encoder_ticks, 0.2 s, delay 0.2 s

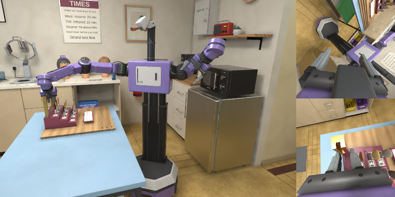R joints 106 54 55 52 34 139 85, 473 -605 137, -52 -33 -79, -54 84 0, 29. L joints 150 47 26 74 44 -143 48, 450 324 356, -39 -58 -72, -19 -71 67, 94. Torso joints 742. Base. Camera 1515 380 516, -93 -25 -27, -27 96 1
3259,2665,2669,2639,2432,3628,3015,29,3760,2582,2346,2886,2552,424,2598,94,742,0,0,2048

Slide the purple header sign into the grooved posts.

3291,2631,2646,2614,2425,3664,2981,29,3759,2582,2345,2885,2553,422,2598,94,742,0,0,2048
